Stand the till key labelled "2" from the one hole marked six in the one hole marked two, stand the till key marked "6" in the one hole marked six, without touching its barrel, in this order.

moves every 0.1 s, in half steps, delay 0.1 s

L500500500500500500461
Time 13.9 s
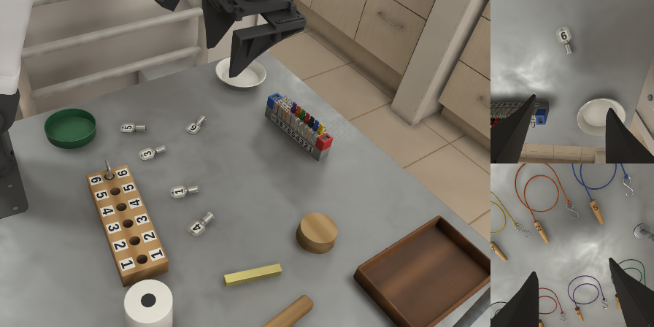C546 R572602266498600501455499589075 L505604397500600499454501589075

L500498492502498498500
L498496480504496492500
L483498460506494492500
L459500437
L441496413508494492500
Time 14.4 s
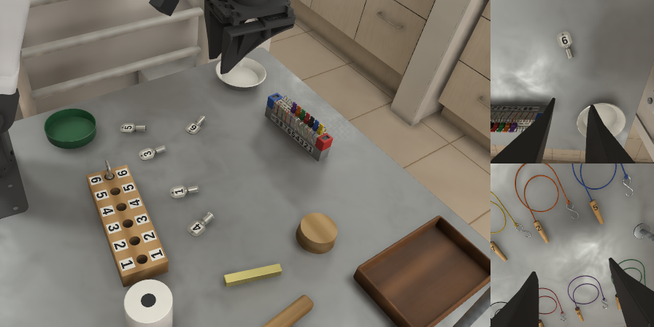C546 R572602266498600501455499589075 L504606394499600498454501589036

L428494397506494494500
L420496391
L416500391
L414504391
L416508393504494498500
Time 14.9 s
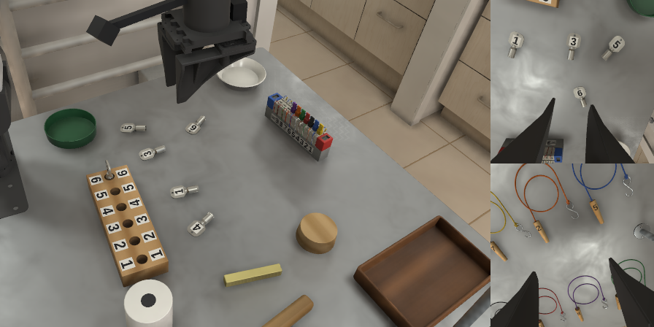C546 R572602266498600501455499589075 L487605373500600499455501589036

L418508397
L422508405504494502500
L433508421504496502500
L447508441504498504500
L459506463504498504500
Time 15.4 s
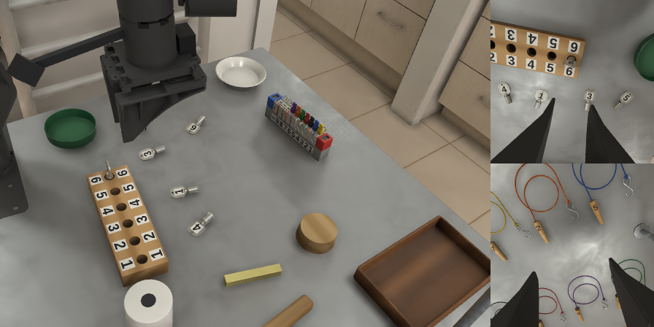C546 R572602266498600501455499589075 L475606358501600500458501591036

hold
hold
hold
L488506500
L498524500498494504500
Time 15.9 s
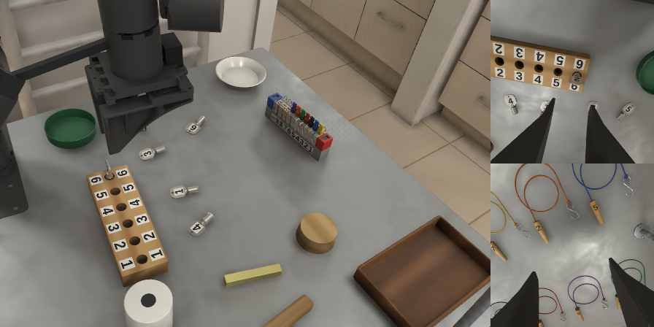C546 R572602266498600501455499589075 L473607354501600501457500590036

L508544502494490504500
L508568502494488506500
L506582500494490508500
L494580498494492510500
L484564496496494510500
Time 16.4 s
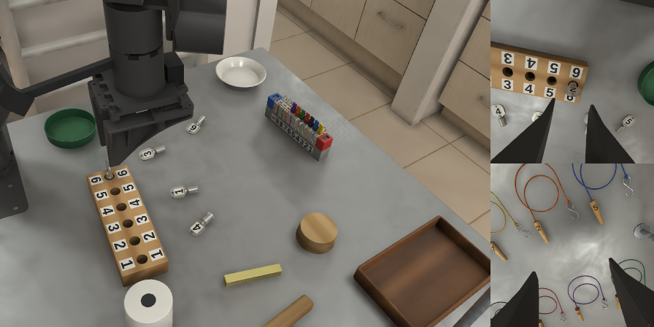C546 R572602266498600501455499589075 L472614355496600499454498589036

L488542496
L494526496
hold
hold
L502508492498498496500
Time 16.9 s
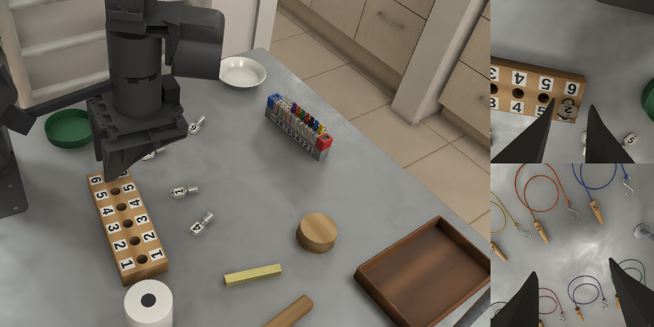C546 R572602266498600501455499589075 L470620355493600499454498589036

L504504486498502494500
hold
L502502486498502494500
L502502488
hold
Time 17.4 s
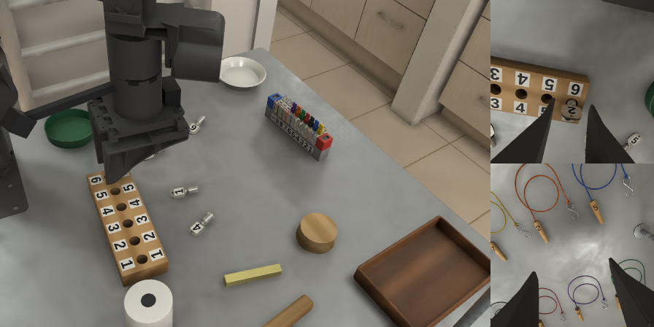C546 R572602266498600501455499589075 L470620354494600499455498589036

hold
hold
L500502492498500496481
hold
hold
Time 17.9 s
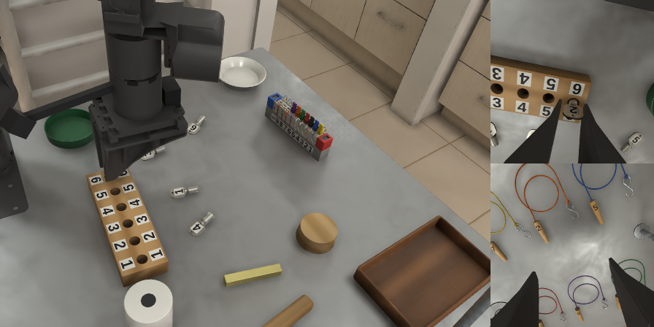C546 R572602266498600501455499589075 L471620353495600499455499589019

hold
L498504496498498498500
L496506498498498500497
L492502502500498498500
L490496502500496492500
L488486502500494484500
L486474500500486474500
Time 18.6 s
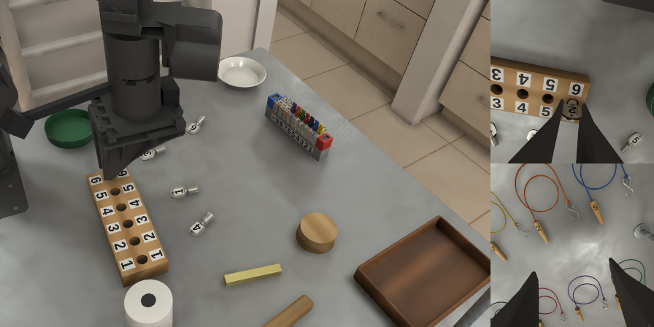C546 R572602266498600501455499589075 L470620354496600499455499589019

L500464484499484470500
L527462458499484470500
L549466421498490482500
L560472387494498498500
L574476373494500506500
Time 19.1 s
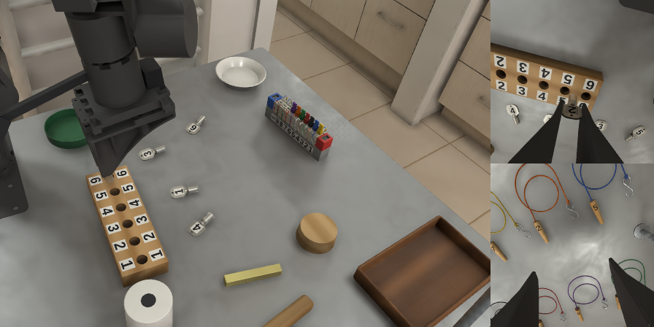C546 R572602266498600501455499589075 L472614346511599498454507589019

L572488379496498514500
L552504405498496518500
L529516440500496520500
L511518468502496516500
hold
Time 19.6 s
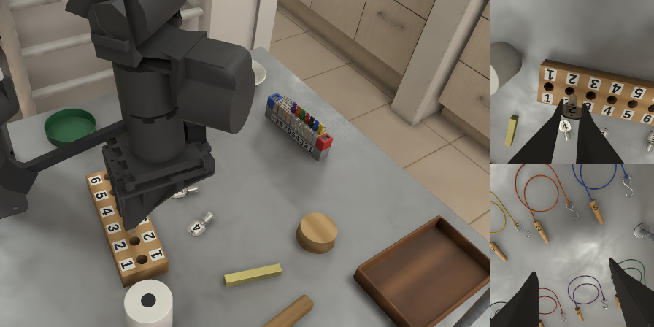C546 R572602266498600501455499589075 L481614331502600498456503590019

hold
L502496490
hold
L508496492498502498500
L514498492496508492500
L518500494496510490500
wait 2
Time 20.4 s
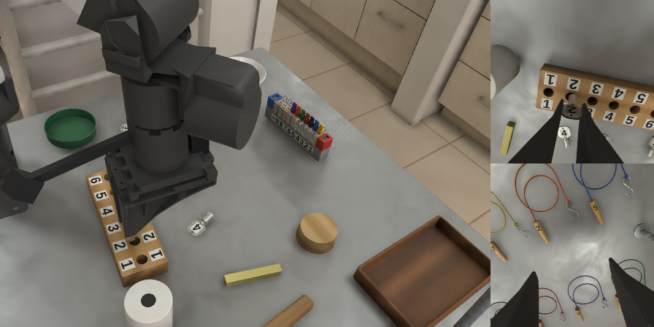C546 R572602266498600501455499589075 L481616330500600498456502590019

L510498496498506494500
L504498496500502498500
L502496498500502498500
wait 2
L502502498500502500500
L500508498502502504500
L506508498
L512508496
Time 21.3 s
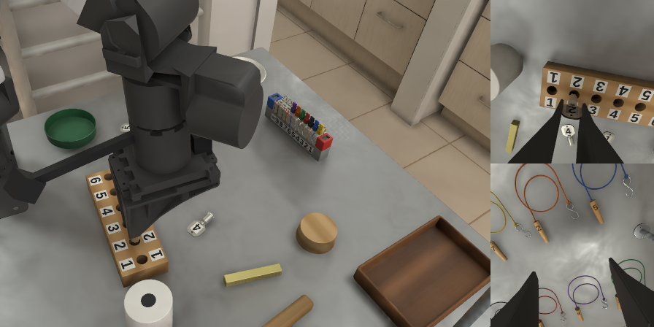C546 R572602266498600501455499589075 L482616330502600498457503590019

L514510494502502504500
L516510492502502504500
L516512492502502504500
L516514494502502506500
L514512494
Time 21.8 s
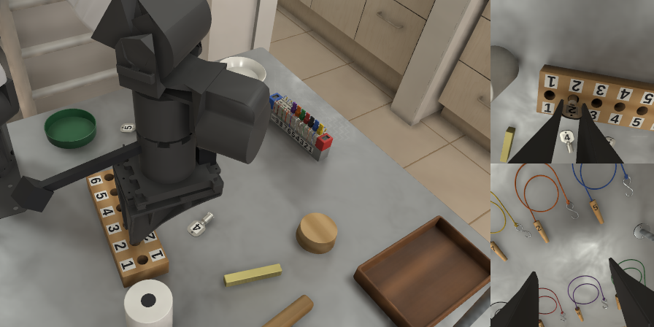C546 R572602266498600501455499589075 L483619330497600500457499590019

hold
hold
hold
L514500494498502498517
hold
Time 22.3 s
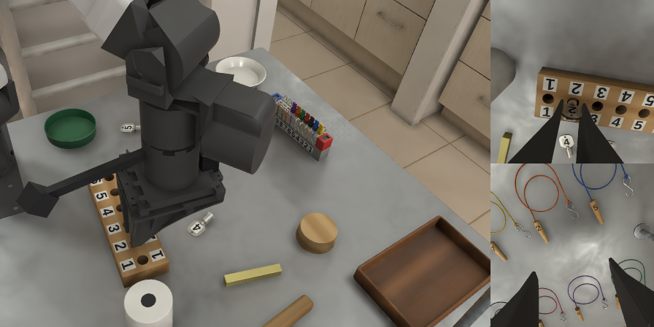C546 R572602266498600501455499589075 L483620330495600501457497590034

hold
hold
L506484498500502498500
L494460506504500500500
L498434518508496494500
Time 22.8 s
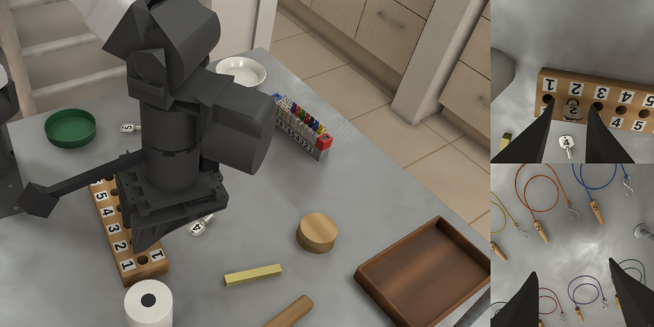C546 R572602266498600501455499589075 L483620330494600501457497590036

L517410534512488482500
L531414553517480470500
L535442577523474464500
L532476599529468463500
L524504616533464465500
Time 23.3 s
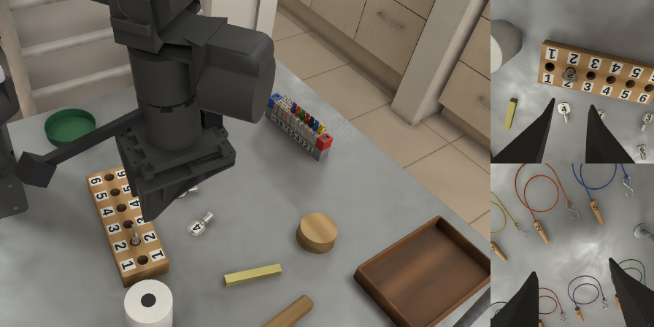C546 R572602266498600501455499589075 L487609335507600506451498587036

L520518622535464467500
L524520622535464463500
L536512619535466459500
L540508619537470455500
L542506621537472455500
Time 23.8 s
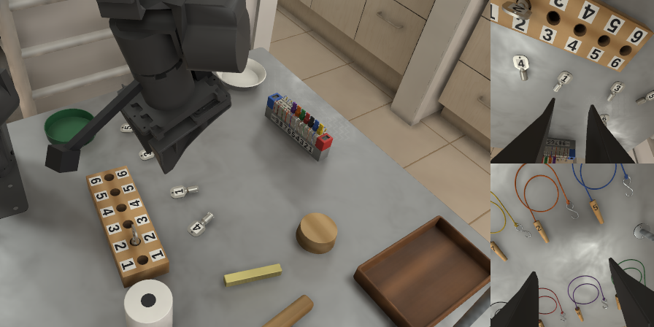C546 R572602266498600501455499589075 L489612355519595525435493575036

L542506621537472457500
L542506621537472457500
L544504617535472457500
L540512611533476461500
L532528601530480471500
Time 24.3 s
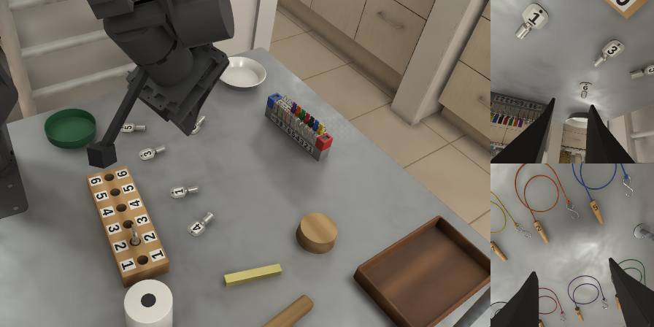C546 R572602266498600501455499589075 L493615373531583546421496561036

L521540580522484482500
L511550552510490492500
L504548526502496498500
hold
hold
